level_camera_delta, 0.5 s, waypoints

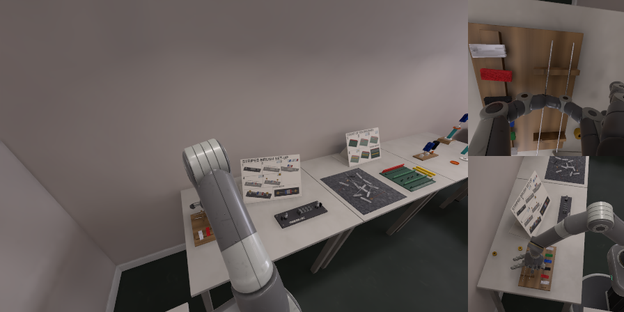R -139 806 588, -3 99 10, -34 -10 93, 0, tips 0 -11 157, 30 118 162, 0 6 159, -30 118 162. Camera 850, 0 55 84, 100 0 0

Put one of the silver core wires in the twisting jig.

R583449503500500500501t500502500i500496503m500496498r500496503
